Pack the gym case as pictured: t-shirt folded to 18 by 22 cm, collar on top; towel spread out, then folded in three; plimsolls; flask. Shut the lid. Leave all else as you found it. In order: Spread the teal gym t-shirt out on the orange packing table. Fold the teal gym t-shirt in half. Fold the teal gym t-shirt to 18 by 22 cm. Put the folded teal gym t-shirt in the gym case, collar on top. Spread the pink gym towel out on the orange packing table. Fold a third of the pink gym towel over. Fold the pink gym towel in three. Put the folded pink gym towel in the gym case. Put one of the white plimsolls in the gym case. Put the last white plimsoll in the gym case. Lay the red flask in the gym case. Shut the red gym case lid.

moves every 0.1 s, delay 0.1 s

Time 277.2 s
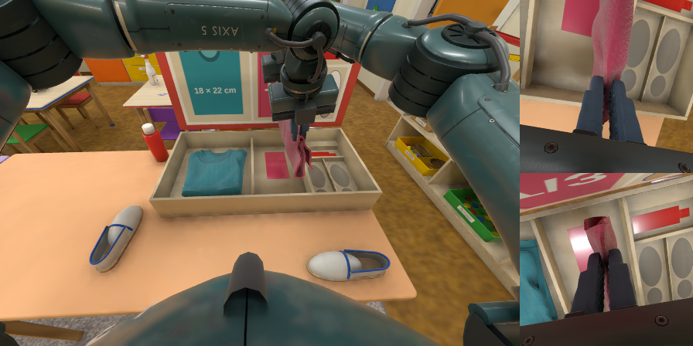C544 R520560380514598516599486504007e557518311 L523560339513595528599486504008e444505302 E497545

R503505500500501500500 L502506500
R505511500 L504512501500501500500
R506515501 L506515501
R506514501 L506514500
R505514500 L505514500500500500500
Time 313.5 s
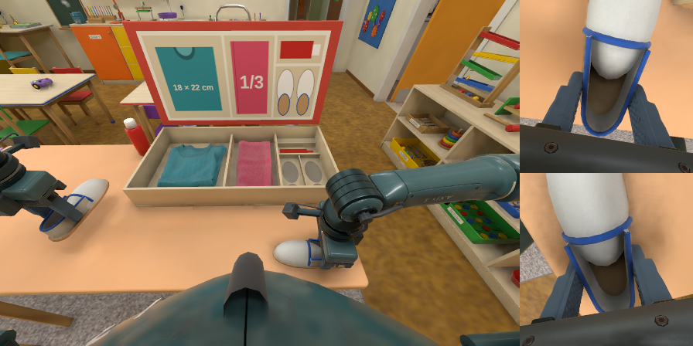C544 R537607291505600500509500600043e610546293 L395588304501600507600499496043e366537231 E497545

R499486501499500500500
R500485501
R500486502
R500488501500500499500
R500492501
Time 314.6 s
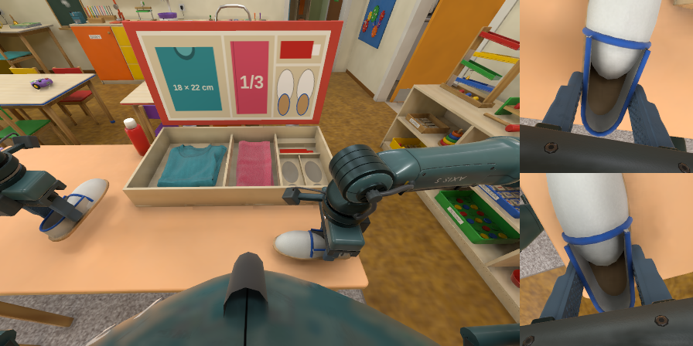C544 R537597292506600499509500600043e609541294 L395588304501600507600499496043e366537231 E497545

R501494503500503500500
R501492503500503500500
R501490503500504500500e503492499
R501489504500505501500e502491498
R501488505500505500500
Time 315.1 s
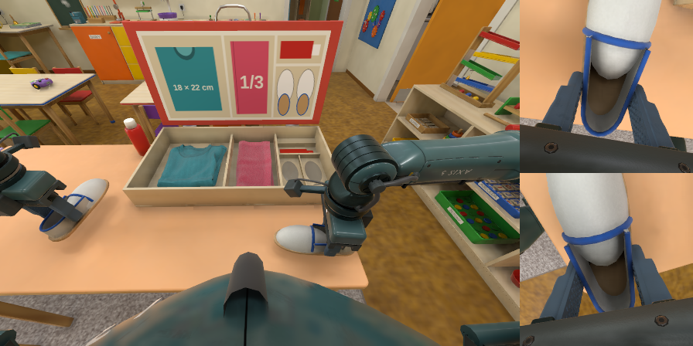C544 R537594293506600499514500599043e610538294 L395588304501600507600499496043e366537231 E497545

R502487506500506500500
R502486507500508500500
R503486508500510500500
R503489509500511500500
R504491510500512500500
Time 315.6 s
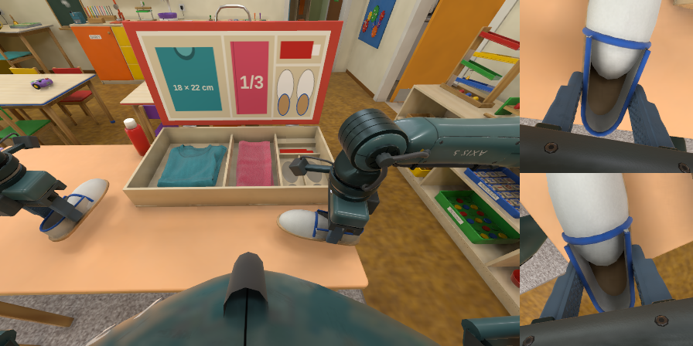C544 R539587296505600498527500596043e611535293 L395589304501600507600499496043e366537231 E497545

R505492512500513500500
R505494513500514500500
R505495513500515500500
R506495514500516500500
R506496515500517500500
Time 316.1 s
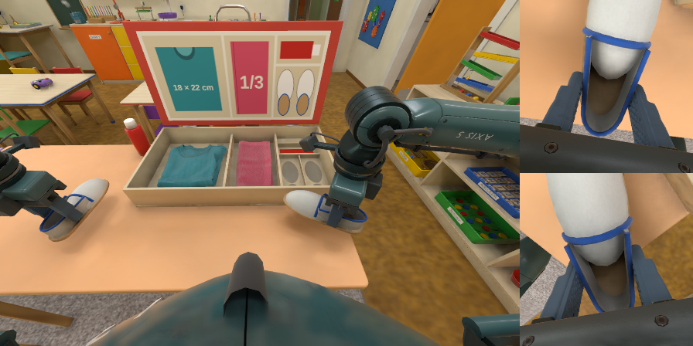C544 R541583303505600497550500586043e613533291 L395589304501600507600499496043e366537231 E497545

R505498517501518500500
R505499519501518499500e500496500
R505499520501518499500
R504499521501518499500
R504499523501518498500
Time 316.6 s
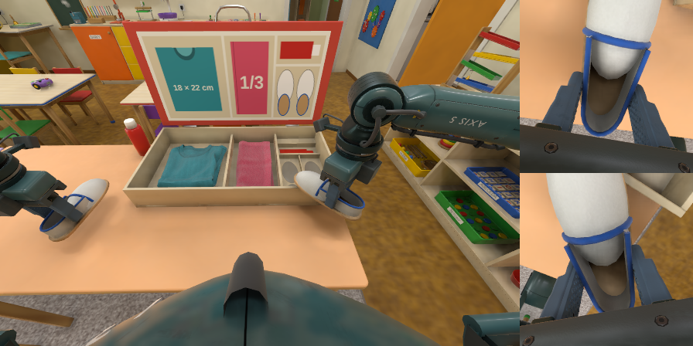C544 R544582312504600496576499565043e613532291 L395589304501600507600499496043e366537231 E497545

R504500524501517498500
R503500525502516498500
R502500524502516498500
R501500524501515498500
R500501524501513499500
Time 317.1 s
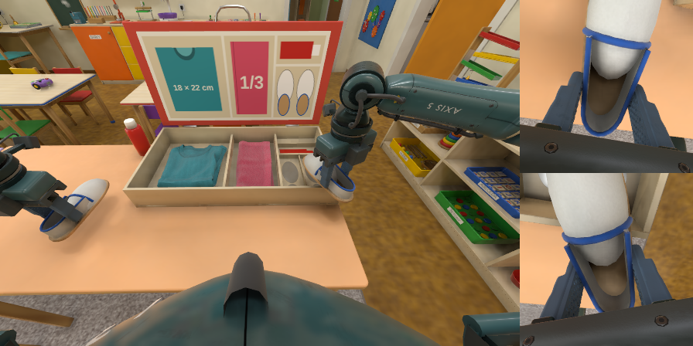C544 R546582325507600497593495537043e610532294 L395589304501600507600499496043e366537231 E497545

R500501524501512499500
R500501523501511498500
R499502521501509498500
R499502519501508499500
R500502517500507499500
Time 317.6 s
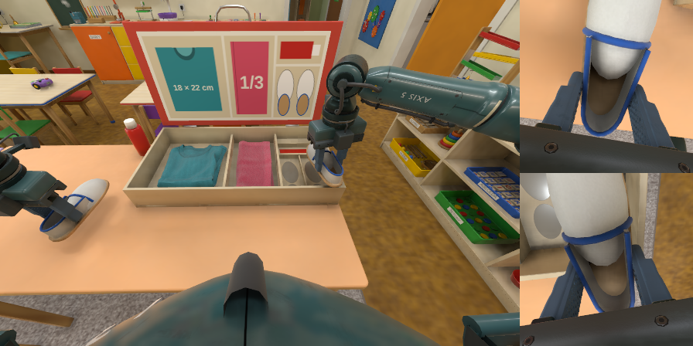C544 R546583338509599496598492516043e604532299 L395589304501600507600499496043e366537231 E497545

R500502514500506499500
R500501512501505499500e492496505
R499501510501504499500
R499500509500503500500
R500501507500503500500
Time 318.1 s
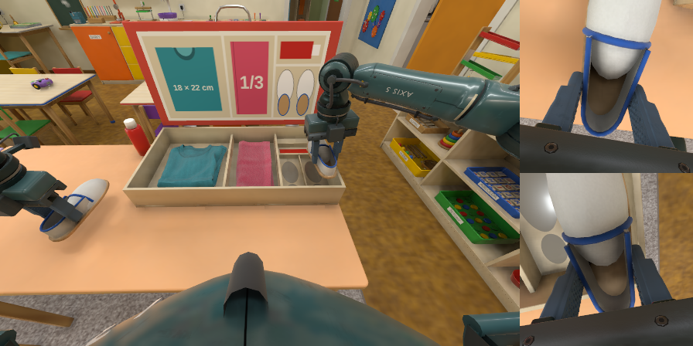C544 R545584345510599495599490505043e599531302 L395589304501600507600499496043e366537232 E497545

R500500505
R500500503
hold
hold
hold
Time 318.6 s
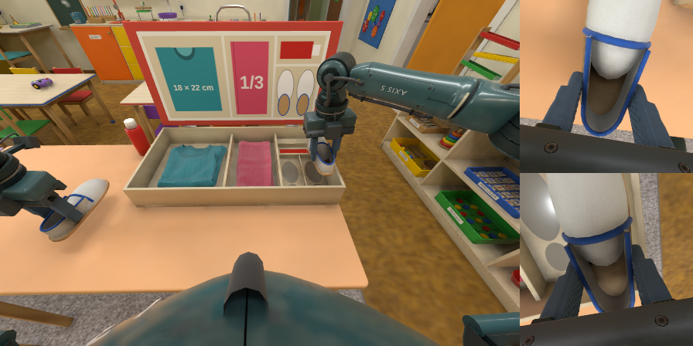C544 R545584348510599495599490503043e598532302 L395589304501600507600499496043e366537231 E497545

R500500500500501500500
R500501500
hold
R499502499
R499503499
R500504500
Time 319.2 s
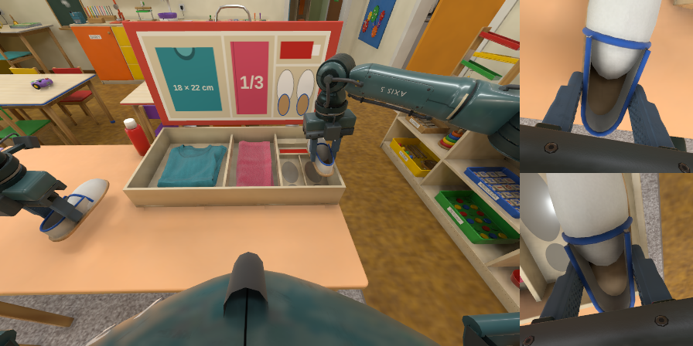C544 R545585347510599495599490502043e598532302 L395589304501600507600499496043e366537231 E497545

R500505500
R500505499
R500505499
R500506500
R500506500
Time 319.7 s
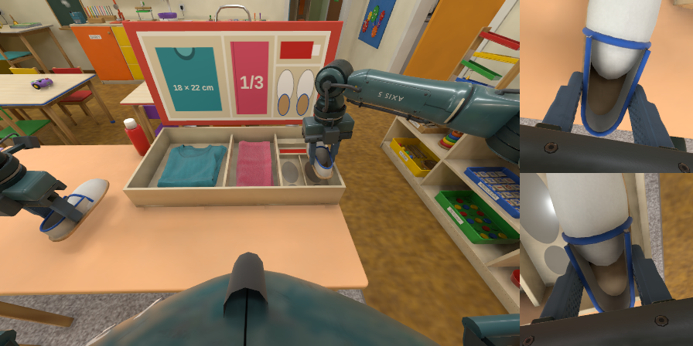C544 R545587347510599495599490502043e598533302 L395589304501600507600499496043e366537231 E497545

R500505499
R500505499
R500506500
R500506500
R500505500
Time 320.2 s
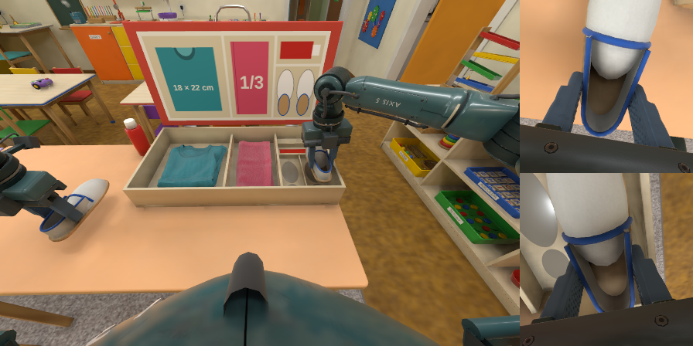C544 R545591347510599495599490502043e598535302 L395589304501600507600499496043e366537231 E497545

R500505500
R500506500
R500506500
R500505500
R500505500
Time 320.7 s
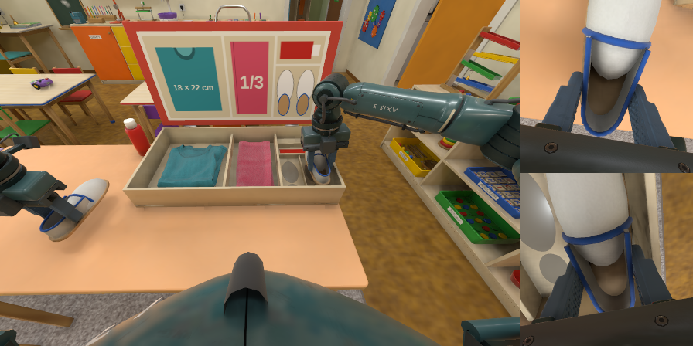C544 R545594347510599495599490502043e598536302 L395589304501600507600499496043e366537231 E497545

R500505500
R500505500
R500505500
R500506499
R500506499
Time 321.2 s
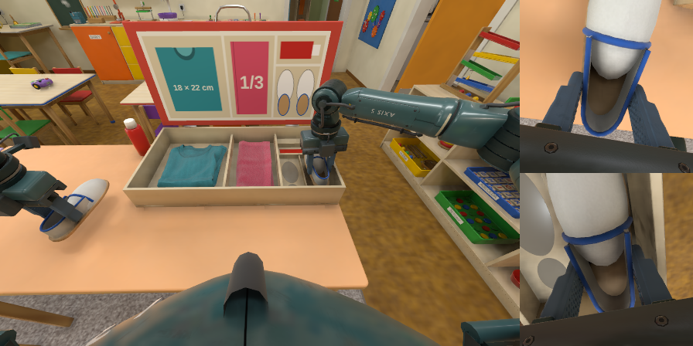C544 R545597347510599495599490502043e598537303 L395589304501600507600499496043e366537231 E497545

R500506500
R500505500
R500505500
R500505500
R500506500
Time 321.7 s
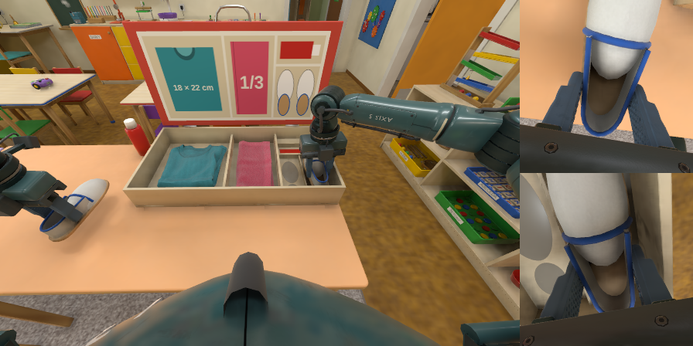C544 R545600347510599495599490502043e598539303 L395589304501600507600499496043e366537231 E497545

R500506500
R500506500
R500505500
R500505500
R500505500
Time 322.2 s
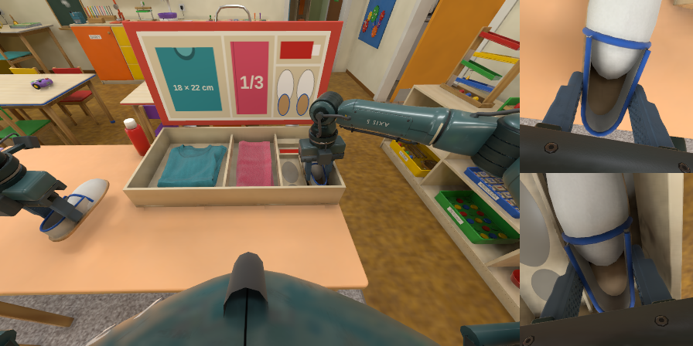C544 R545603347510599495599490502043e598540303 L395589304501600507600499496043e366537231 E497545

R500504500
R500503500
R500503500
hold
R500502500
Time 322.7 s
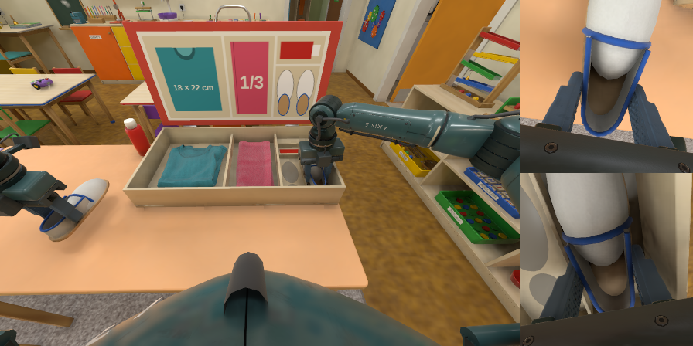C544 R545605347510599495599490501043e598541303 L395589304501600507600499496043e366537232 E497545

hold
R500500500
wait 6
R500500500500501499510
R500500500500501499508
R499501500500500500500
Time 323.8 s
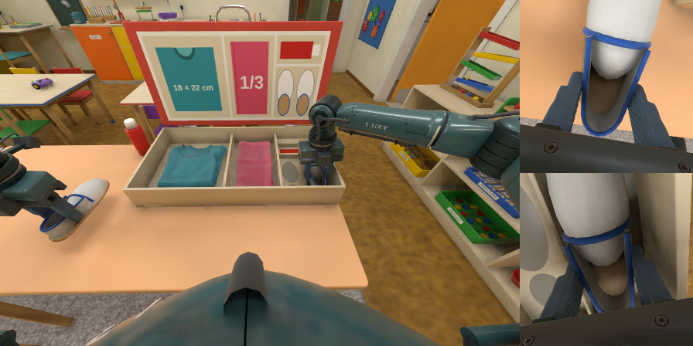C544 R545605347511599495599489501046e598541303 L395589304501600507600499496043e366537232 E497545

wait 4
R497500500
R497498500
R496495500
R496491500
R495486501
